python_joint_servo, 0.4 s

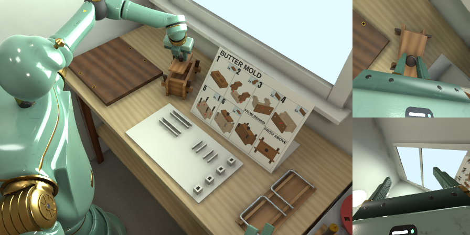R joints 26 43 2 89 -30 54 -34, 551 -365 383, 53 59 60, 56 28 -78, 110. L joints 115 61 -118 87 -127 91 59, 537 484 171, 17 29 -94, 87 -50 0, 27. Torso joints 348. Base. Camera 324 -616 1079, 11 64 -76, 99 -17 1
right.servo_j([0.458, 0.759, 0.040, 1.556, -0.517, 0.947, -0.589])
right.gripper.move(0.110)
left.servo_j([2.004, 1.072, -2.065, 1.510, -2.222, 1.593, 1.034])
left.gripper.move(0.027)
torso.move(0.348)
base.move(0.000, 0.000, 0.000)

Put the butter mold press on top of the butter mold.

right.servo_j([0.458, 0.759, 0.041, 1.556, -0.517, 0.949, -0.590])
left.servo_j([1.916, 1.056, -2.051, 1.449, -2.215, 1.524, 1.092])
left.gripper.move(0.000)
